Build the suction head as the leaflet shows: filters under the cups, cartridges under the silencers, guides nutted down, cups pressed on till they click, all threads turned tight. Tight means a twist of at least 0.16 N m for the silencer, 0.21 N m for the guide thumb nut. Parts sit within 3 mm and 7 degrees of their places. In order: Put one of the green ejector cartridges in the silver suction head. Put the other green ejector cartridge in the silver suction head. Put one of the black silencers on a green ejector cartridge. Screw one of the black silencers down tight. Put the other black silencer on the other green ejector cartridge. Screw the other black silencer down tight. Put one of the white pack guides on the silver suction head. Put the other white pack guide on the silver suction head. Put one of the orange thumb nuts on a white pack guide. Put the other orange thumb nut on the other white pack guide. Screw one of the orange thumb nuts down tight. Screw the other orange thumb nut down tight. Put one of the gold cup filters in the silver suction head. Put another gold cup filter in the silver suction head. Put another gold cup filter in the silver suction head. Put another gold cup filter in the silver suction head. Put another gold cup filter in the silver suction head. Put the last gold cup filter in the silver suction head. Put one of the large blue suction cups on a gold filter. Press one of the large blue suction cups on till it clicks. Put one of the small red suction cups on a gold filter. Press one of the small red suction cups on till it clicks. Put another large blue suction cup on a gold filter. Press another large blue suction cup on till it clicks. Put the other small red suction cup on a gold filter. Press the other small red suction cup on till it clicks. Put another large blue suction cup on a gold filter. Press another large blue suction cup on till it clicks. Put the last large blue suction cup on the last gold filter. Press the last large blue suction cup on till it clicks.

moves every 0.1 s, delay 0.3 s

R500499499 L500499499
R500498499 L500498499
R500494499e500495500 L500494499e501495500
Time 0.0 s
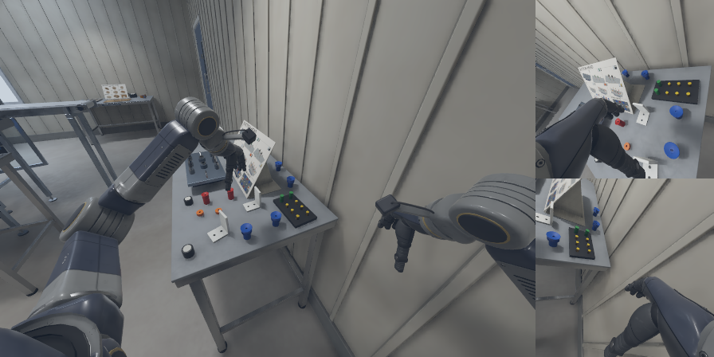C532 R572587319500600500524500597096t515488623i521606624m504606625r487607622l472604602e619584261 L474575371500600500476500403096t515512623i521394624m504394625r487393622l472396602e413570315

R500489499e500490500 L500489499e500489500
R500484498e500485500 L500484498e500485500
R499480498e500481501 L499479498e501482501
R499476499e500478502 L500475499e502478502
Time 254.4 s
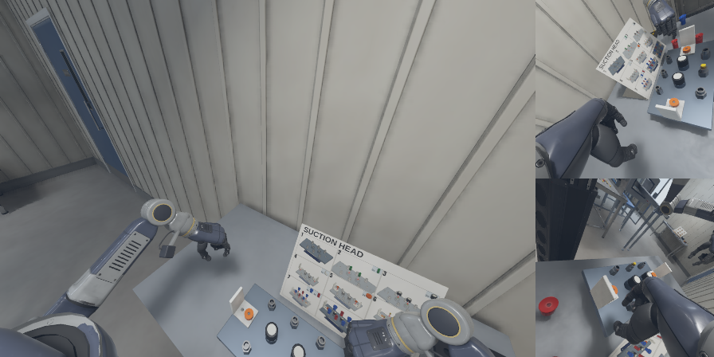C532 R562652282499600500400499503018t515524624i515570626m507543573r490540566l478539559e602622212 L458630339500600500404500473022t515479624i515427625m506457574r490460566l479461560e396608275

R553502500500516499500
R553502500500516499500
R552502500500516499500
R552502500500516500500e508491498
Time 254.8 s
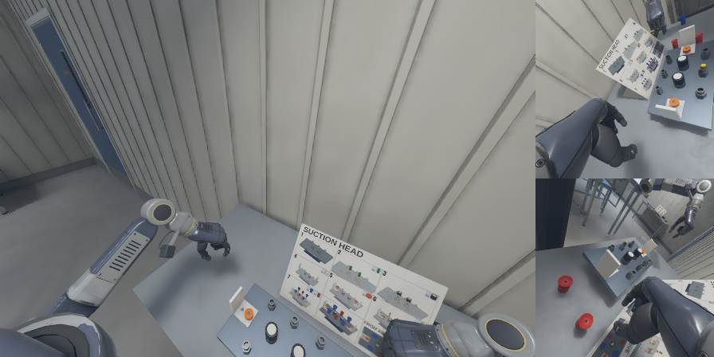C532 R586653283499600500404499529017t515524624i515570626m507543574r490540566l479539559e602619205 L458630339500600500404500473022t515479624i515427625m506457574r490460566l479461560e396608275

R552502500500517500500e510490500
R553502500500517499500e510491502
R553502501500516499500e511491504
R552502501500516499500e512489506
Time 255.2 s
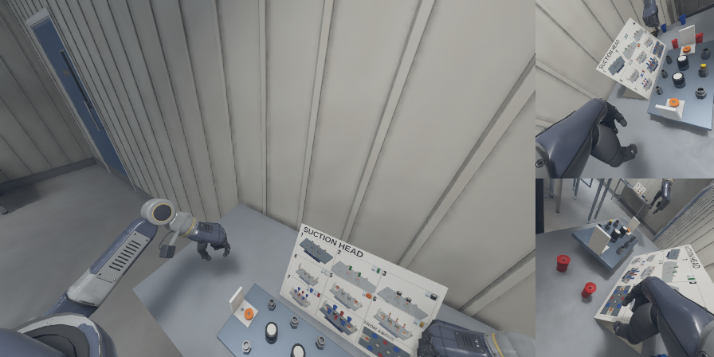C532 R609655283499600500414499552017t515524624i515570626m507543574r490540566l479539559e605616204 L458630339500600500404500473022t515479624i515427625m506457574r490460566l479461560e396609275

R552502500500516499500e512489508
R552503500500516499500e513489510
R550508500500517499500e512490512
R546516501500517499500e509493514
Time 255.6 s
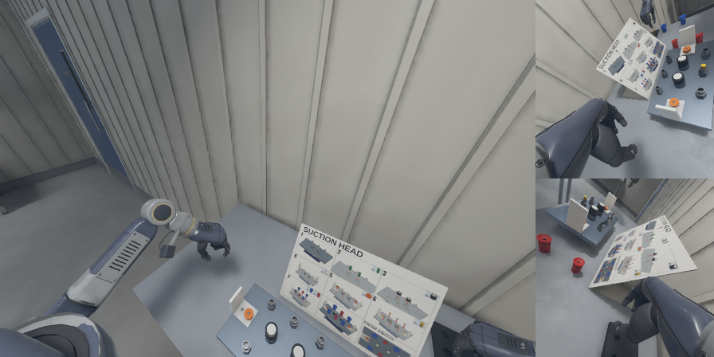C532 R630655284499600500428500569017t515524624i515570626m507543574r490540566l479539559e609612206 L458630339500600500404500473022t515479624i515427625m506457574r490460566l479461560e396608275

R533531501501516499500e502502513
R520542500500515499500
R508539499500512499500
R501529499500507499500
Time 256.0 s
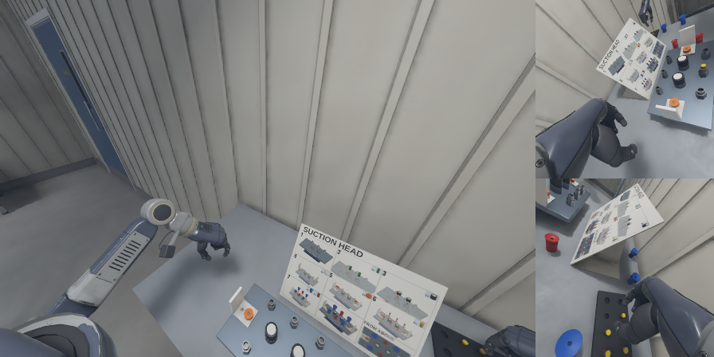C532 R654661285499600500451500587017t515524624i515570626m507543574r490540566l479539559e614608213 L458630339500600500404500473022t515479624i515427625m506457574r490460566l479461560e395608275

R498516499500503499500
hold
hold
hold
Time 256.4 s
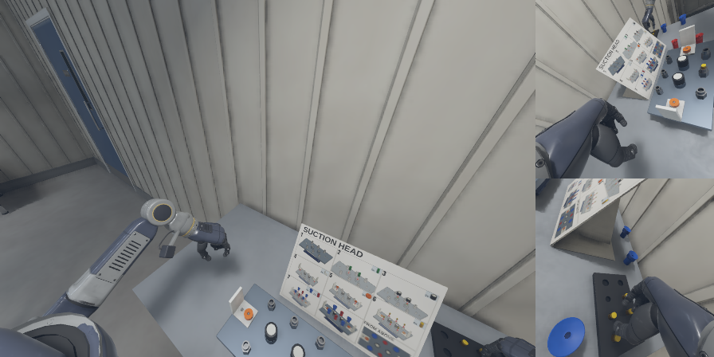C532 R658676285499600500464500593017t515524624i515570626m507543574r490540566l479539559e612613216 L458630339500600500404500473022t515479624i515427625m506457574r490460566l479461560e395608275

hold
R499500500
R499505500t500505500i500493500
R499515500
R499516499t500505500i501492499
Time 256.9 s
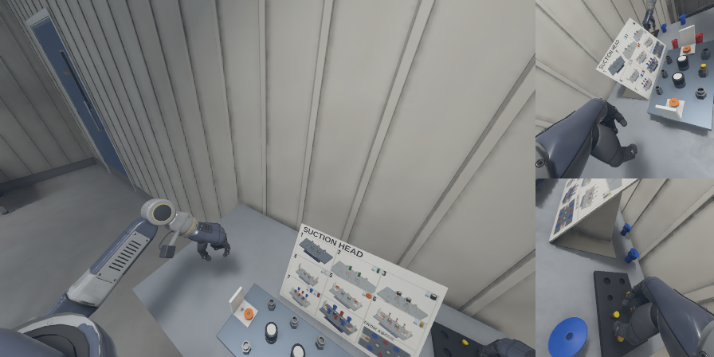C532 R658677285500600500465500594017t515524624i515570626m507543574r490540566l479539559e611613215 L458630339500600500404500473022t515479624i515427625m506457574r490460566l479461560e396608275

R499508499t500504500i501492499
Rt500504500i501494500
Rt500504500i500496500
Rt500504500i501495500
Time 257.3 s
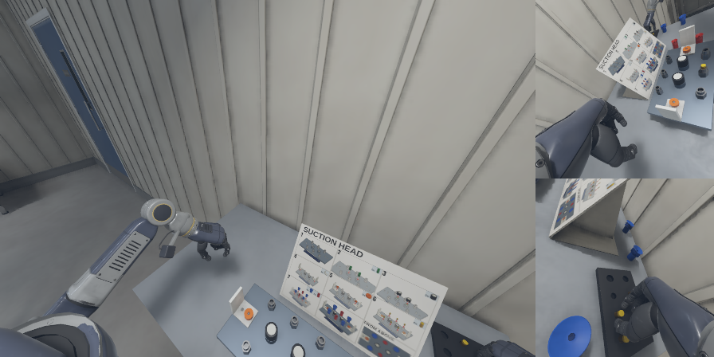C532 R658682285500600500465500594008t515529624i515562625m507543574r490540566l479539559e611614218 L458630339500600500404500473022t515479624i515427625m506457574r490460566l479461560e396608275

Rt500501500i500497500
Rt500505498i501494498r500500499l500500499
R500499499500501500500t501510497i502490496m500500497r500500497l500500497
R499493499t501513496i502488495
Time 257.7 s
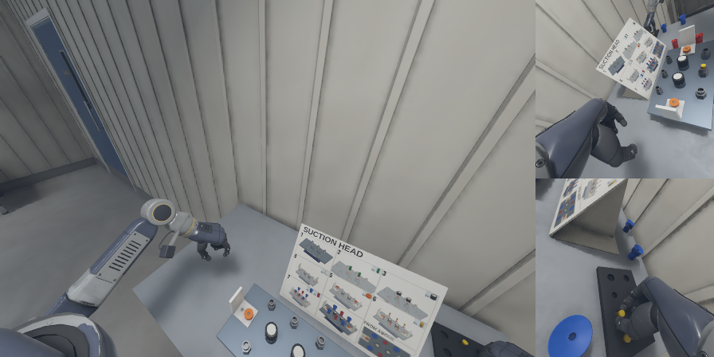C532 R658682285500600500465500594003t515533625i516557626m507543574r490540566l479539559e611614218 L458630339500600500404500473022t515479624i515427625m506457574r490460566l479461560e396608275

R499482499m500500497r500500497l501500497
R499468499500496500500t502513496i502488496m500500497r500500497e507490491
R500456499500491500500m500500497l501501498e512483494
R499449499500488500500m500500497r500500497l500500498e515479497
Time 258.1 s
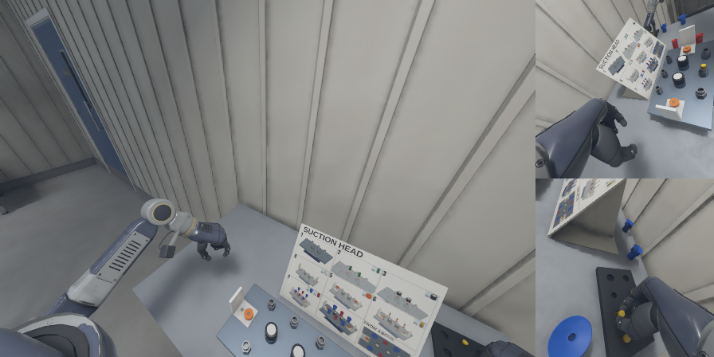C532 R657680285500600500465500594001t515533624i516555625m507544571r490540563l479539557e611614216 L458630339500600500404500473022t515479624i515427625m506457574r490460566l479461560e395608275

R499447500500487500500
R495448499500486500500m500500497r500501497l500500498
R488450498500486500500
R477459496500487501500m500500497r500501498l500501498e505488493
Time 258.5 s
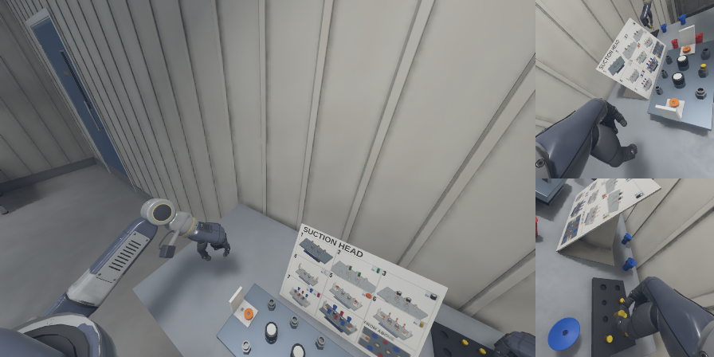C532 R658661285501600500453500588001t515534624i517555626m507544568r490540560l479540554e617605214 L458630339500600500404500473022t515479624i515427625m506457574r490460566l479461560e396608275

R462473495500487501500e497499487
R452487494500487501500m500501498r500501499l500501499e491509485
R448496493500487501500e488514486
R447499494500487500500e486515488
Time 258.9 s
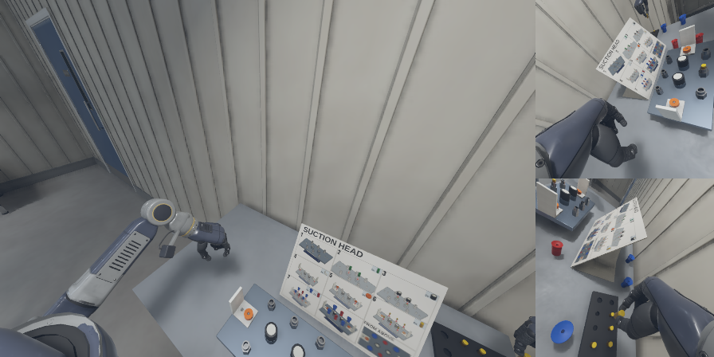C532 R650641284501600500436500577001t515534624i517555626m507544564r490541557l479540552e618601210 L458630339500600500404500473022t515479624i515427625m506457574r490460566l479461560e395608275

R447500494500487500500t503513496r499501499l500501499e486514491
R447500494500487501500e487513493
R447501494500487501500e488513495
R447501494500487501500e489512497
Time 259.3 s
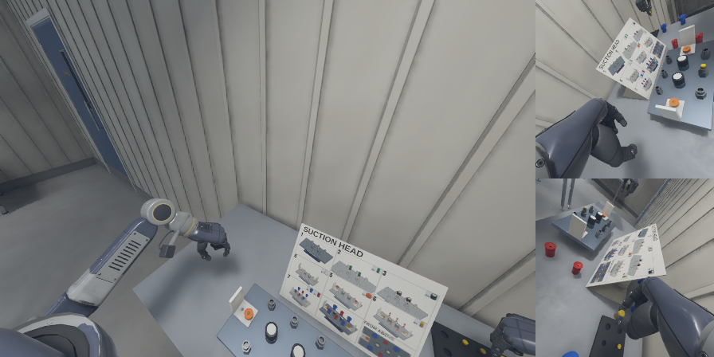C532 R628639281501600500421501562001t515534624i517555626m507545563r490542557l478541551e612607204 L458630339500600500404500473022t515479624i515427625m506457574r490460566l479461560e396608275

R447500493500487501500e490511499
R447500493500486501500e490511501
R448500494500487501500e491510503
R448500494500487501500e495507504
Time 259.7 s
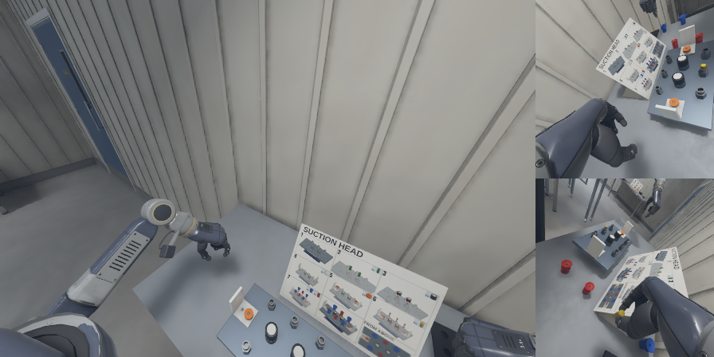C532 R604639279501600500411501545001t515534624i517555626m507545563r490543556l478542550e607613202 L458630339500600500404500473022t515479624i515427625m506457574r490460566l479461560e396608275

R448500494500487501500e503498503
R448500494500487501500e506496506
R449500493500487500500
R448500493500487500500
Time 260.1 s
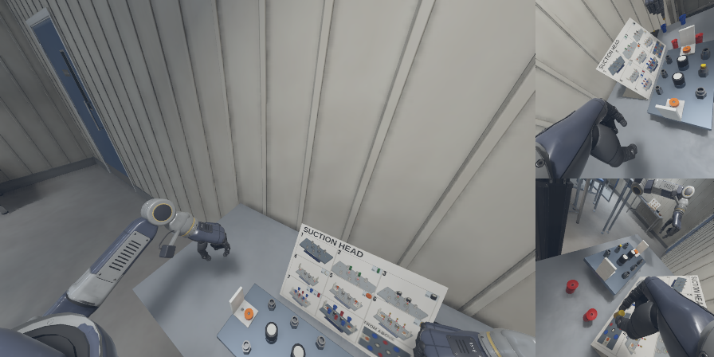C532 R581639276501600500403500525001t515534624i517555626m507545563r490543556l478542550e605615202 L459630339500600500404500473022t515479624i515427625m506457574r490460566l479461560e396608275

R448499494500487501500
R448499494500487501500
R448500493500486501500
R448501493500487501500
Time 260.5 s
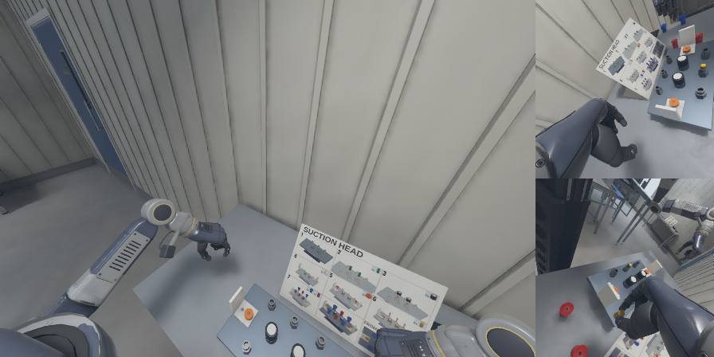C532 R558640274501600500400501505001t515534624i517555626m507545563r490543556l478542550e606617211 L458630339500600500404500473022t515479624i515427625m506457574r490460566l479461560e396608275

R449502493500487500500
R454510494501487500500
R461524495501487501500
R474532496500489501500
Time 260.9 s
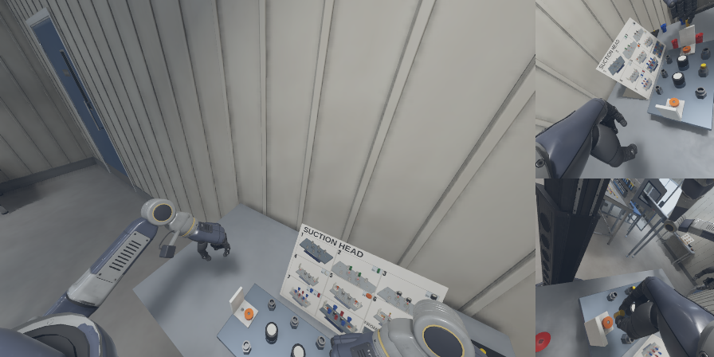C532 R535640271501600500401500485001t515534624i517555626m507545563r490543556l478542550e604622229 L459630339500600500404500473022t515479624i515427625m506457574r490460566l479461560e396608275

R489530497500492501500
R499521498
R502510499
hold
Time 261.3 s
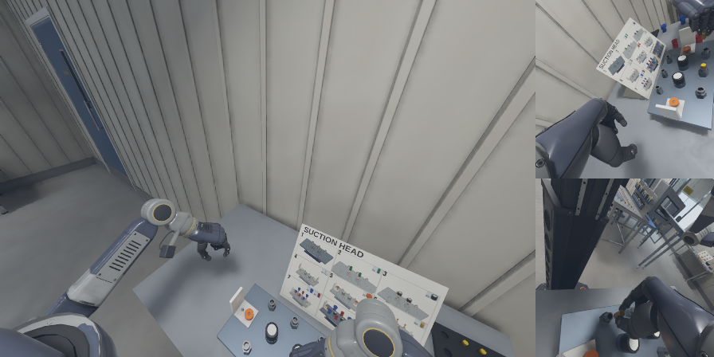C532 R521649269501600500405501468001t515534624i517555626m507545563r490543556l478542550e600625236 L459630339500600500404500473022t515479624i515427625m506457574r490460566l479461560e396608275

hold
hold
R500500500500499501500
R499501500500500504500
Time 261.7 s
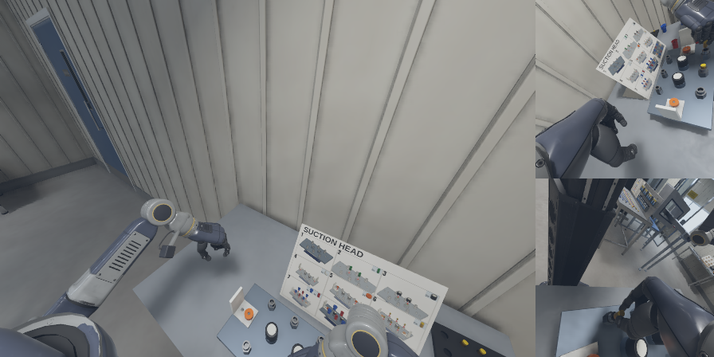C532 R520655269500600500406500466001t515534624i517555626m507545563r490543556l478542550e600625234 L459630339500600500404500473022t515479624i515427625m506457574r490460566l479461560e396608275

R499503500500501504500
R501504499500500502500t504512496i502487495
R501505498
R500505499
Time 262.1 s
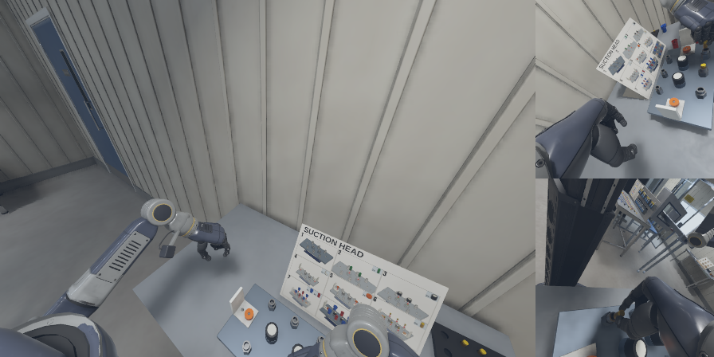C532 R520655269496600500406496466001t515534624i517555626m507545563r490543556l478542550e600625232 L459630339500600500404500473022t515479624i515427625m506457574r490460566l479461560e396608275

R500504499
R500504499
R501505499t501512497i501487495
R501505499
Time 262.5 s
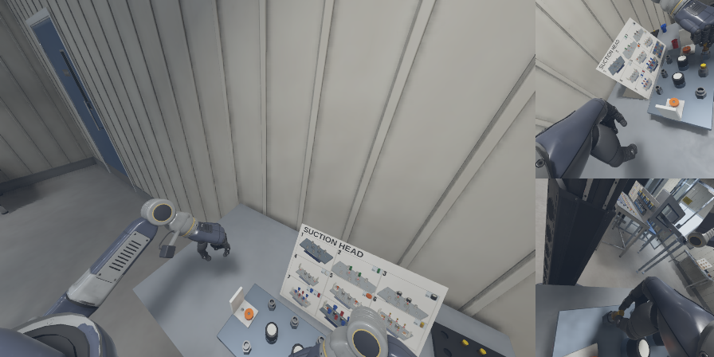C532 R520658269496600500406496465001t517534624i517555626m507545563r490543556l478542550e600625232 L459630339500600500404500473022t515479624i515427625m506457574r490460566l479461560e396608275

R500505499
R500505499
R500503499
R501501499
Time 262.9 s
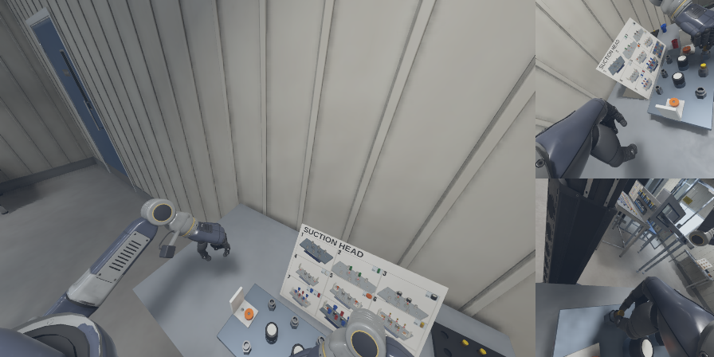C532 R520660270496600500406496465002t517534624i516555626m507545563r490543556l478542550e600625231 L459630339500600500404500473022t515479624i515427625m506457574r490460566l479461560e396608275

hold
hold
R500501499t500510497i501490496
Rt500503499i500497499
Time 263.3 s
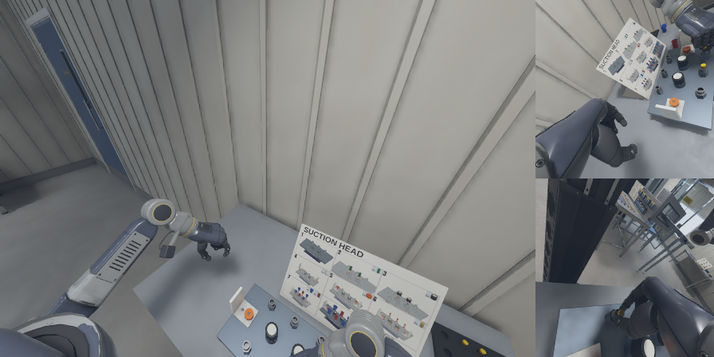C532 R520661270496600500406496465002t517534624i516555626m507545563r490543556l478542550e600625231 L459630339500600500404500473022t515479624i515427625m506457574r490460566l479461560e396608275

Rt500499500i500501500
R501499499500501500500t501498500i500502500
R501489499t500497500i499503500
R500476498500502500500t500496500i499504500
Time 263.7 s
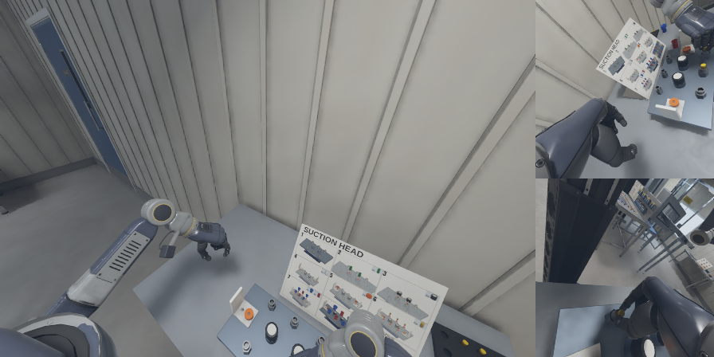C532 R520661270496600500406496465003t517533624i516556626m507545563r490543556l478542550e600625231 L459630339500600500404500473022t515479624i515427625m506457574r490460566l479461560e396608275

R500462498500506500500t499491500i499512500m500501503r500500503l500498504
R500452499500512500500t499494500m500499504r500499504l500499503
R503448499499514499500t499497500i500507500m499499508r500498507l501498505
R509450499499515499500t499500500m499500505r500499504l501499502
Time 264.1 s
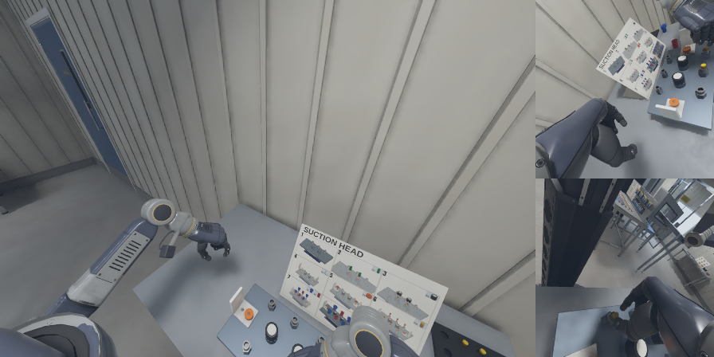C532 R520651269496600500405496470011t517527625i515562626m507545564r490543557l478541551e600625232 L459630339500600500404500473022t515479624i515427625m506457574r490460566l479461560e396608275

R523460500499515500500m500501504r500501503l500500502
R538471501499515500500m500500502r500500502l500500502
R548485501499515499500m500500502r500500502e517488464
R552495501499514499500m500500502e517486452
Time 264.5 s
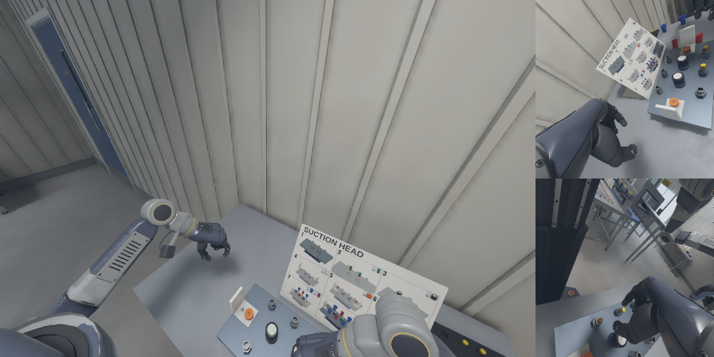C532 R525630270496600500400496492018t515524625i515570626m506544571r490541563l478540556e602623236 L459630339500600500404500473022t515479624i515427625m506457574r490460566l479461560e396608275

R554499502500514499500m500500502r500500501l501500502e509487450
R553500503500515499500r500499501e508482453
R553500503499515499500e505483460
R553500503499515499500r500499501l500499501e499489469
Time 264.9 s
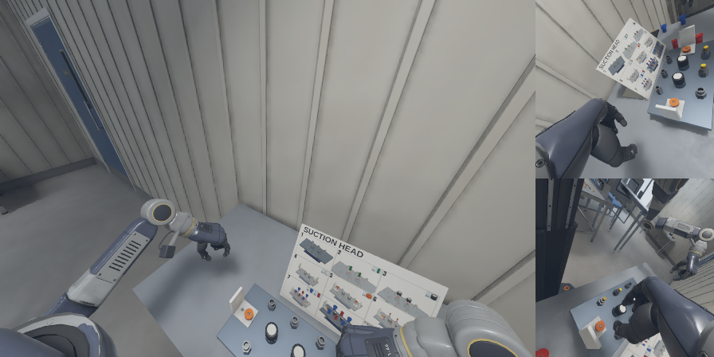C532 R547626271497600500401497515018t515524625i515570626m506544573r490541565l478540558e607618217 L458630339500600500404500473022t515479624i515427625m506457574r490460566l479461560e396608275

R552500503499514500500e497493476
R552500502499514499500
R552500502500515499500
R552500503500515499500
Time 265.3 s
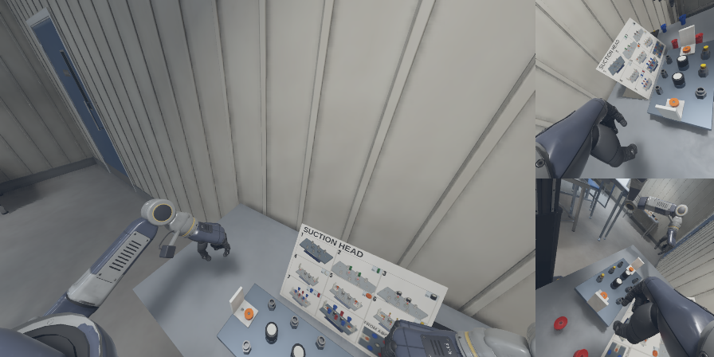C532 R570626273497600500407497537018t515524625i515570626m506544574r490540566l478539560e607613202 L459630339500600500404500473022t515479624i515427625m506457574r490460566l479461560e396608275

R552500503499514499500e505491493
R552500503499514499500e507489495
R552500502500515499500e506490497
R552499502500515499500e506495502
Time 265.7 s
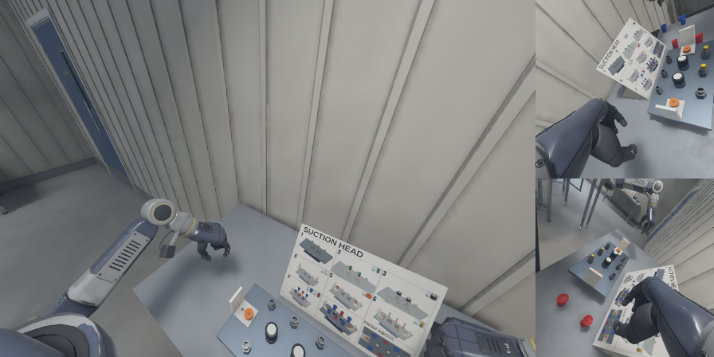C532 R594626275497600500418498557018t515524625i515570626m506544574r490540566l478539560e607610197 L458630339500600500404500473022t515479624i515427625m506457574r490460566l479461560e396608275

R552499503500515499500e507496506
R551500503500514499500e509492506
R551500503500514498500e510489505
R552499503500515498500e512487507
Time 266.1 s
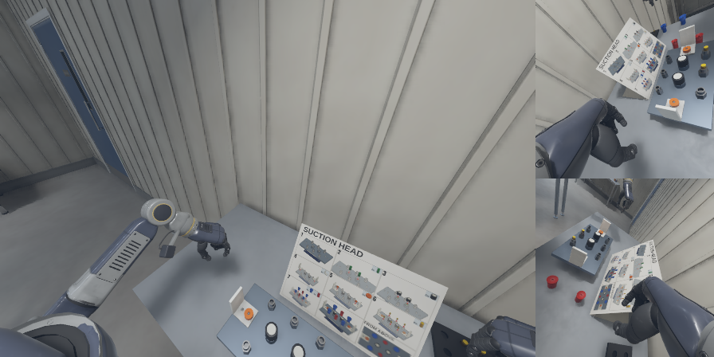C532 R617625277497600500433498574018t515524625i515570626m506544574r490540566l478539560e610607197 L458630339500600500404500473022t515479624i515427625m506457574r490460566l479461560e396608275

R552499503500515499500e513486508
R551500503500514499500
R551502503500514499500
R549506503500515499500
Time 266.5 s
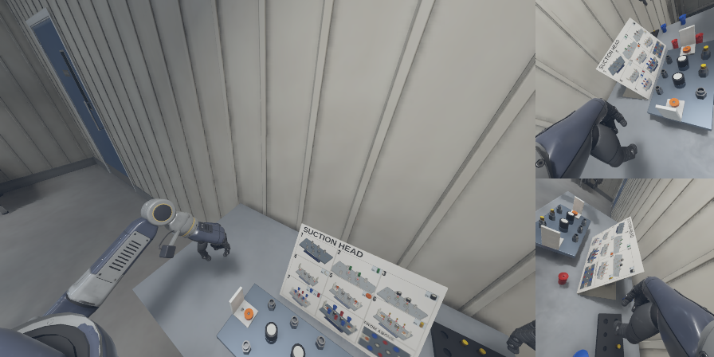C532 R640626278498600500451499587018t515524625i515570626m506544574r490540566l478539560e615602200 L458630339500600500404500473022t515479624i515427625m506457574r490460566l479461560e396608275

R541520502500515499500
R530534502500515498500e499506506
R516545501500515498500e491516500
R505550500500515499500e484525497
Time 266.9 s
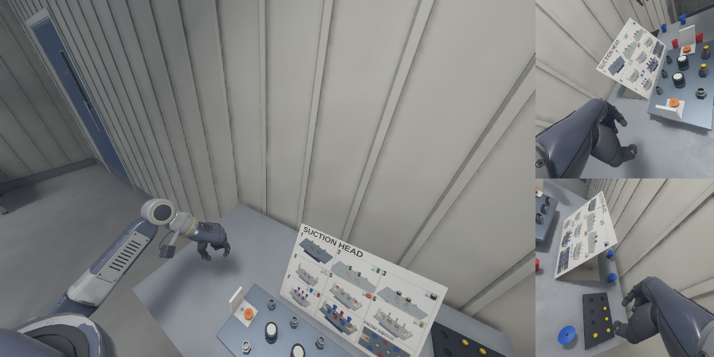C532 R662630280498600500471499596018t515524625i515570626m506544574r490540566l478539560e619598206 L458630339500600500404500473022t515479624i515427625m506457574r490460566l479461560e395608275

R499553500500514499500e481528497
R498553500500514499500e480527499
R498552500500515499500e480525500
R498550500500514499500e481522502
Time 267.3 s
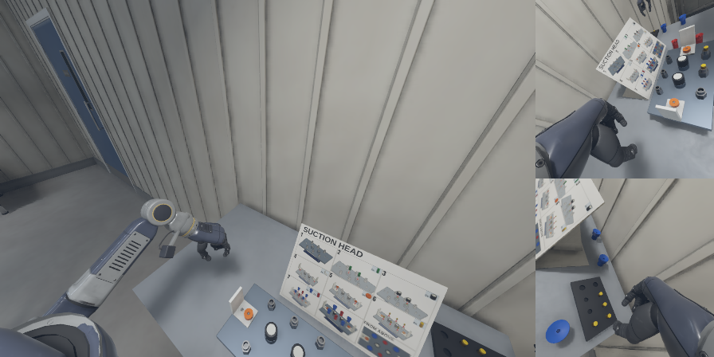C532 R667651280499600500494500600018t515524625i515570626m506544574r490540566l478539560e613607206 L458630339500600500404500473022t515479624i515427625m506457574r490460566l479461560e395608275

R498541499500510499500
R499529499500507499500
R499515499
hold
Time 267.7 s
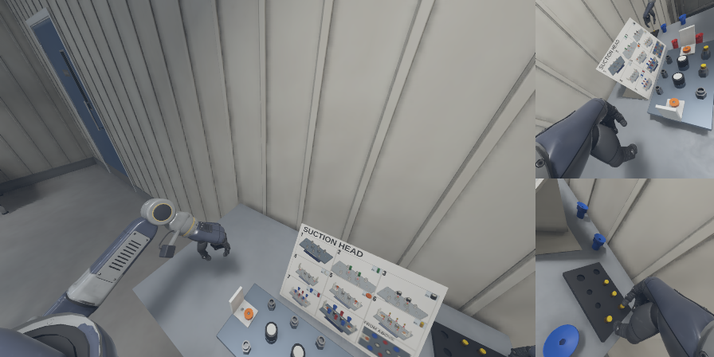C532 R666673280499600500513500599018t515524625i515570626m506544574r490540566l478539560e606616207 L458630339500600500404500473022t515479624i515427625m506457574r490460566l479461560e396608275

hold
hold
hold
hold
R499499500
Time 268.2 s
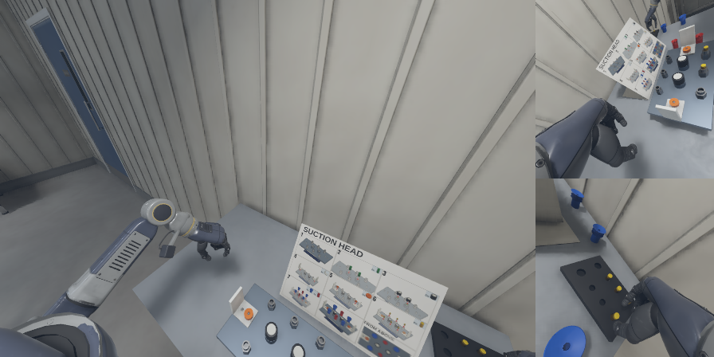C532 R666677280500600500516500599018t515524625i515570626m506544574r490540566l478539560e604618208 L458630339500600500404500473022t515479624i515427625m506457574r490460566l479461560e396608275

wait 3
R499510498t500506500i500494500
R499519497
R499513498t500506500i500493500
R500503499t499505500i500493500
Rt500505500i501493500
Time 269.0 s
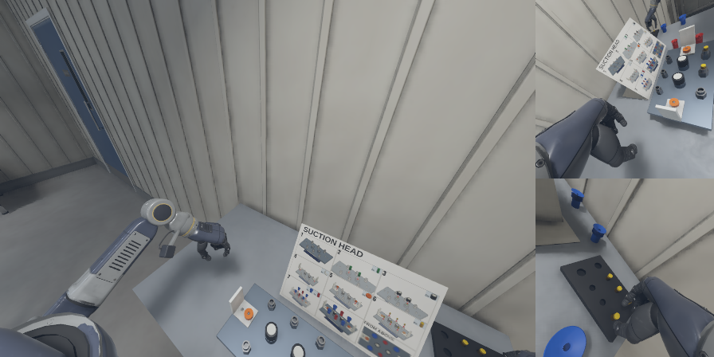C532 R666680280500600500516500599013t515527625i515567626m506544574r490540566l478539560e604619209 L458630339500600500404500473022t515479624i515427625m506457574r490460566l479461560e396608275

Rt500505500i501493500
Rt500505500i501493500
Rt500504499i500495498
Rt501509497i502491496m500500498r500501498l501501498
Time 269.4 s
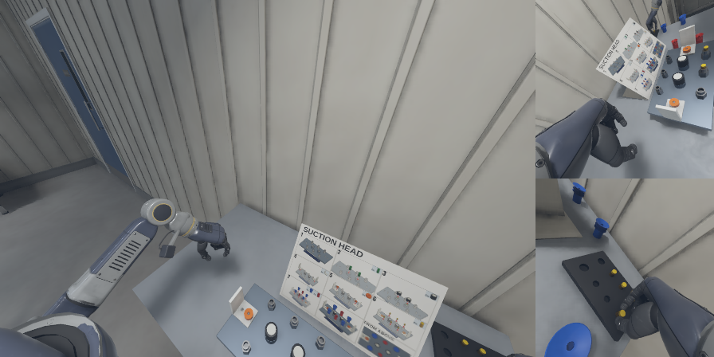C532 R666682280500600500516500599003t515533625i516559626m506544574r490540566l478539560e604619209 L458630339500600500404500473022t515479624i515427625m506457574r490460566l479461560e396608275

R500498499t501514495i502487494m500500497r500500497
R499489499i502487495m500500497r500500497l501501497
R499477499500499500500t502514495i502486495m500500497r500500497
R499463499500493500500m500500497r500500497l500500498e510487492
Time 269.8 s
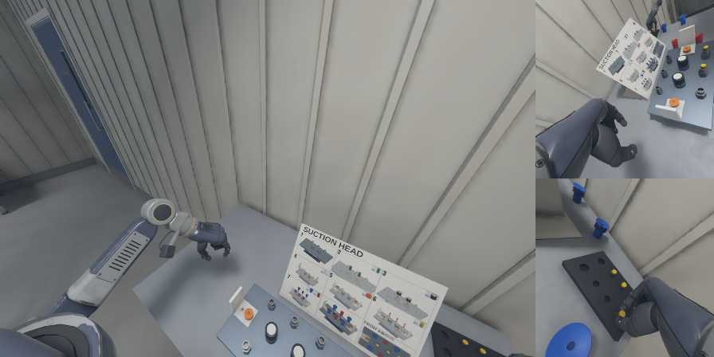C532 R666682280500600500516500599001t515534625i516557626m506544573r490540565l479539559e604619209 L458630339500600500404500473022t515479624i515427625m506457574r490460566l479461560e396608275

R496455499500486500500m500500497r500500497l500500498e515481493
R487456501500482500500e512484494
R476461503501482500500m500500497r500501497l500501498e506490493
R464474504500482501500
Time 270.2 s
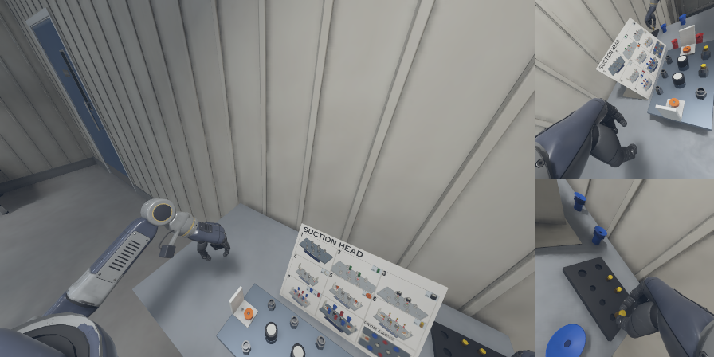C532 R666670280500600500509500600000t514535624i516557626m506544569r490540561l479540556e607614206 L458630339500600500404500473022t515479624i515427625m506457574r490460566l479461560e396608275

R455486505500482501500m500500497r500501497l500501498
R451493506500482500500
R450496506500482500500m500501497r500501498l500501498e491507495
R451497506500482501500e493506496
